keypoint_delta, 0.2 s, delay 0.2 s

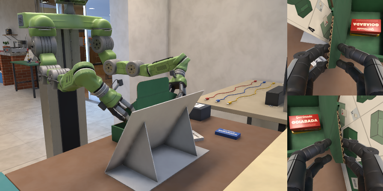R -63 319 965, 62 74 26, 57 -20 -80, 12, tips 18 -14 146, 18 14 146, -18 14 147, -18 -15 146. L 151 318 1192, -22 74 -64, -83 20 52, 4, tips 18 12 145, 18 -9 144, -18 -9 144, -18 10 144. Base. Camera 484, 0 23 97, 100 1 0

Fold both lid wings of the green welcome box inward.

R500500499506497491492502510t500507500i500492500m500492501r500507500 L500500500504499498497501502t500493497i500511495m500510496r500490496
